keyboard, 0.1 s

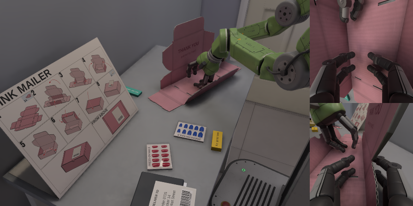R 222 580 1065, -74 29 -60, -66 -15 73, 32, tips 18 -23 147, 18 25 147, -18 22 146, -18 -23 146. L 177 585 956, -32 86 40, 55 51 -66, 29, tips 18 22 147, 18 -23 147, -18 -23 147, -18 23 147. Base. Camera 612, 0 60 80, 100 0 0

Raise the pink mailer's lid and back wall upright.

R> x15 L> a5 r8 s3 k1 l1 z10
